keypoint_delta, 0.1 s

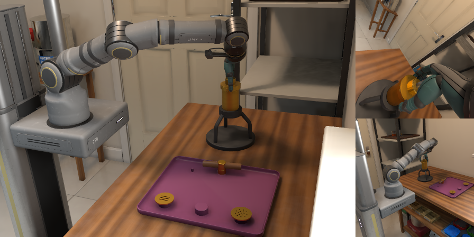R 142 438 1194, 0 100 0, 8 0 100, 68, tips 12 -1 104, 18 80 105, 3 80 106. Base. Camera 636, -2 42 91, 100 5 0

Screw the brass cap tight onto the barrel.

R500500500500500505499500494t500505500i500495500m500496500 B500500500
